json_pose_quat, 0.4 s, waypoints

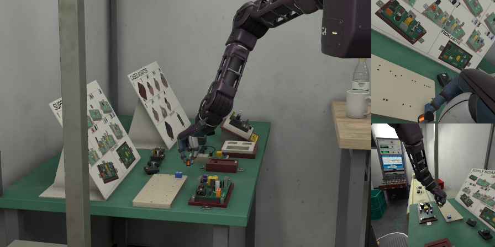R 367 -408 81, -1 -1 -100, 71 -71 0, 3, tips 13 27 104, 13 48 106, 5 37 55, -8 33 49, -18 33 44. Base. Camera 642 1290 579, -15 -96 -22, -99 15 1
{"arm": {"position": [0.367, -0.408, 0.081], "rotation": [0.003, 0.923, 0.384, -0.005], "gripper": 0.003, "thumb": [0.013, 0.027, 0.104], "index": [0.013, 0.048, 0.106], "middle": [0.005, 0.037, 0.055], "ring": [-0.008, 0.033, 0.049], "little": [-0.018, 0.033, 0.044]}, "base": [0.000, 0.000, 0.000]}

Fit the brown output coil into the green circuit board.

{"arm": {"position": [0.274, -0.366, 0.062], "rotation": [-0.003, 0.923, 0.384, -0.015], "gripper": 0.000, "thumb": [0.014, 0.038, 0.101], "index": [0.015, 0.037, 0.101], "middle": [0.005, 0.037, 0.053], "ring": [-0.008, 0.034, 0.048], "little": [-0.018, 0.034, 0.043]}}
